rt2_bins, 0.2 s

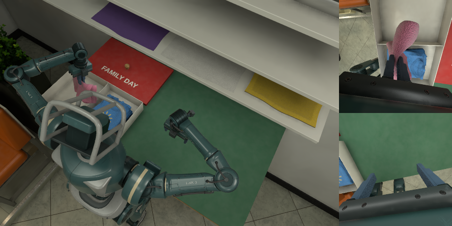R 344 -201 308, 9 3 -100, -4 -100 -3, 100. L 345 399 282, -23 6 -97, 94 -26 -24, 8. Base. Camera -135 -390 1420, 44 22 -87, 52 -85 5

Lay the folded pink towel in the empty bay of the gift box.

0 128 128 128 128 128 128 24 124 152 127 128 126 146 245 128 128 128
